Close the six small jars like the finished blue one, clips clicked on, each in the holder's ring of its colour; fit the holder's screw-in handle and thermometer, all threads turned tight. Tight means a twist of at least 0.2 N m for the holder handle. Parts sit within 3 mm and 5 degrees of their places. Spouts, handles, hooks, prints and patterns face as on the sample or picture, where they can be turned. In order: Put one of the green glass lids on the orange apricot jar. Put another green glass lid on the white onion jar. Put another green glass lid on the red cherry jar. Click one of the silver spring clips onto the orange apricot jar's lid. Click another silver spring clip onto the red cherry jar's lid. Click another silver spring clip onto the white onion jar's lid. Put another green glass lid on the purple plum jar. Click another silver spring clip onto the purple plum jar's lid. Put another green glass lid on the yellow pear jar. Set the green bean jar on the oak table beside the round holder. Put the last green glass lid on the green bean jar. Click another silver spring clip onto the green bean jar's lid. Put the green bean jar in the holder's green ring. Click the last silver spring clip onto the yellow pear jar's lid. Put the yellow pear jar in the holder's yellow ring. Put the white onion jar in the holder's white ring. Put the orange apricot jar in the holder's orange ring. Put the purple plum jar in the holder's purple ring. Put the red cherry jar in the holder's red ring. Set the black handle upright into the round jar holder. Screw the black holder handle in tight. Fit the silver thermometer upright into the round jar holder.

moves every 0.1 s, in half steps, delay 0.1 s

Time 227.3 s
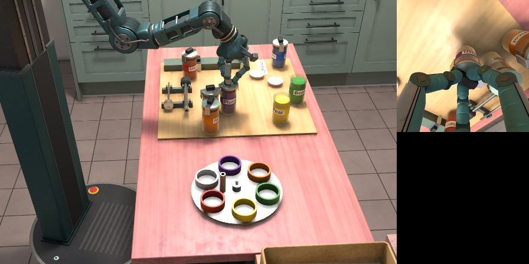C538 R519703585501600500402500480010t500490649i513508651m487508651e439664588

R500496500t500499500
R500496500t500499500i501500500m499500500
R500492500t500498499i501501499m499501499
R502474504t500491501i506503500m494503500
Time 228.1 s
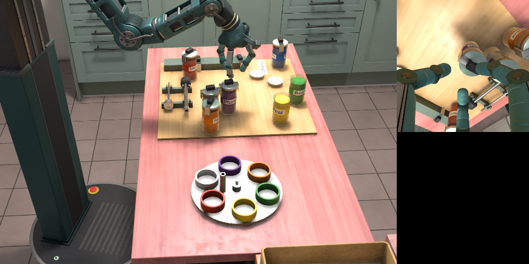C538 R521693589501600500403501477050t500468652i529517652m471517652e442662589

R533464568502488501500
R535468569502486501500t500498500
R535470569500486500500
R535472569500486500500
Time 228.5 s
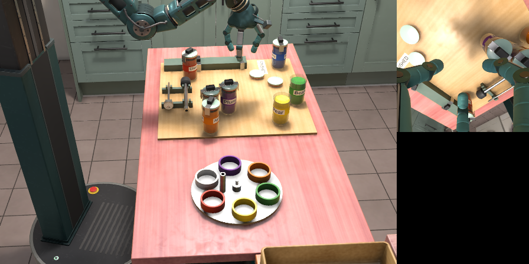C538 R529685604500600500406500467066t500459652i536521652m464521652e451656594

R535474569500486500500
R536474570501486498500
R536474570501486498500
R536476570500486500500
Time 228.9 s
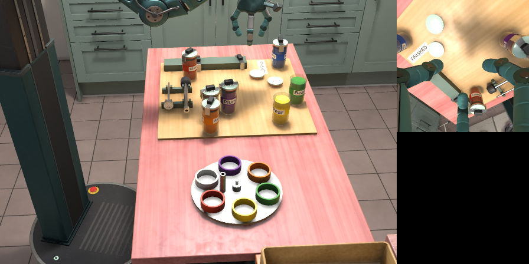C538 R536680619500600500410500457066t500459652i536521652m464521652e459649601

R536478570500486500500
R532480562500488500500
R527482555501490498500
R521488542501492498500
